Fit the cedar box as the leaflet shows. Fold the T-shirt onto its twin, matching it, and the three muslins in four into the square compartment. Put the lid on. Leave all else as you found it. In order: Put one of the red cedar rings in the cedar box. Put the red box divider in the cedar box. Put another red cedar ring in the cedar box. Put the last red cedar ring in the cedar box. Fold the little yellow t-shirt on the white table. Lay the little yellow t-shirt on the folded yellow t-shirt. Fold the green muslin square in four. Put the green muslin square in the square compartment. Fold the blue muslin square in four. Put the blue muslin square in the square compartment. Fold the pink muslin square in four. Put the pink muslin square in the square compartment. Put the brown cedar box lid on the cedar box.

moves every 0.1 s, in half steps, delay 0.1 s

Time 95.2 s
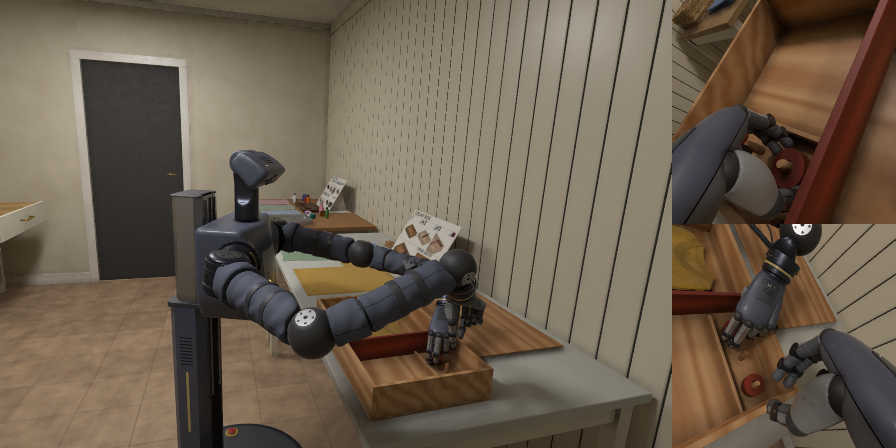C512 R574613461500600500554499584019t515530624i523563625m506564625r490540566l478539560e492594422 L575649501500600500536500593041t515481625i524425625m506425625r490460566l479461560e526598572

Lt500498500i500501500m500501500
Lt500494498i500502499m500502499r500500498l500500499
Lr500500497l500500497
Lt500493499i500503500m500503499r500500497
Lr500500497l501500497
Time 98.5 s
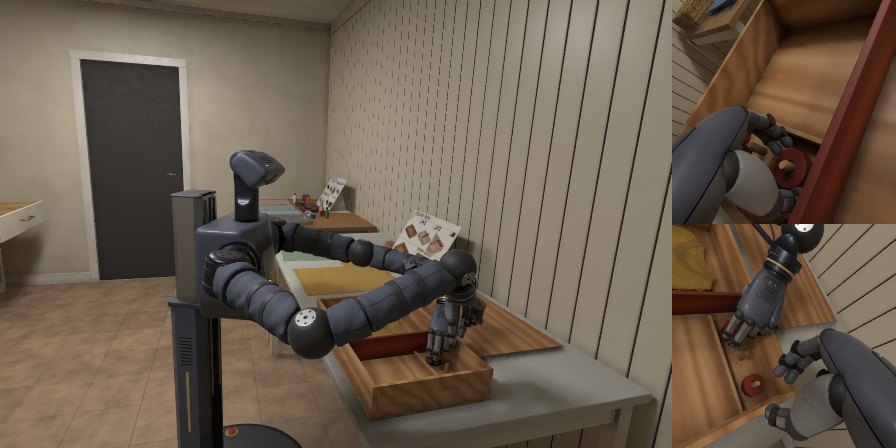C512 R574613461500600500554499584044t515518624i523577625m506577625r490540566l478539560e492594422 L575646501500600500536500593046t515483625i523423626m507423625r490459566l478461559e527596572

L500440500
Rm500503500 L498434500
L498434500
L500434502
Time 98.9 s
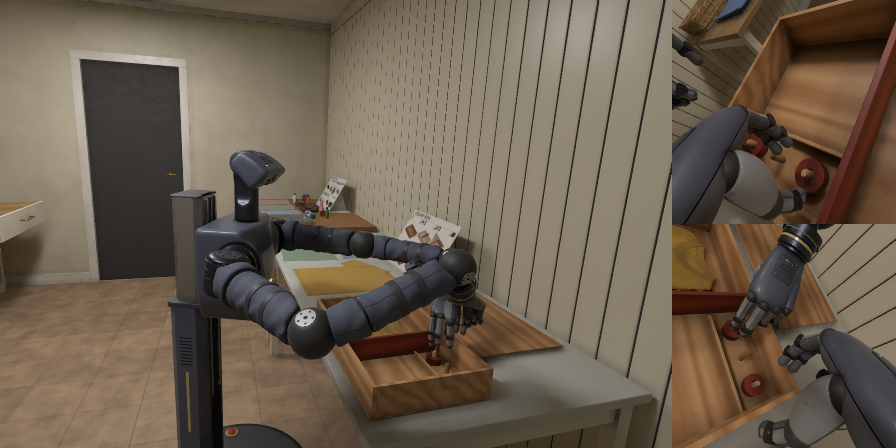C512 R574613461500600500554499584064t515507624i523586625m506586625r490540566l478539560e493594422 L575632501500600500536500593046t515483625i523423626m507423625r490460566l479461560e527588573

L499434506500498500500
L493434528500492500500
L488438555500484500500e516470601
L483460584500474502500
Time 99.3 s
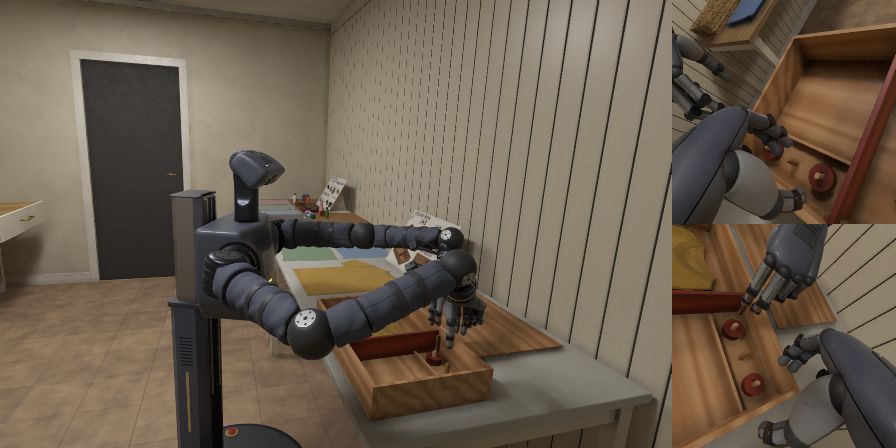C512 R574613461500600501554499584064t515507624i523586625m506586625r490540566l478539560e493594422 L574619505501600500532500595046t515483625i523423626m507423625r490460566l479461560e528584578

L477482600500468502500
L474492604500468500500
L472494603500468500500
L472494603500468502500e465492622
